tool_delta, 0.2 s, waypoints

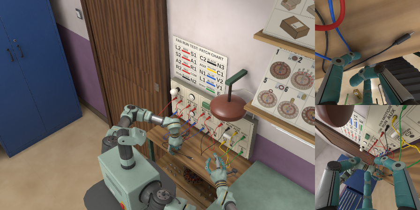R 220 1316 1136, -8 -14 99, -1 99 14, 40, tips 0 -28 146, 24 14 147, -24 14 147. L 20 1533 1395, 5 100 -2, 82 -5 -56, 40, tips 0 -28 100, 23 -15 149, -23 -14 148. Base. Camera 1551, -4 63 78, 100 7 0

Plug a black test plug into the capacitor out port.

R500500501500500500501i500500500m500500500 L499498505500499500496t500500500i498505501m500503502 B500500500
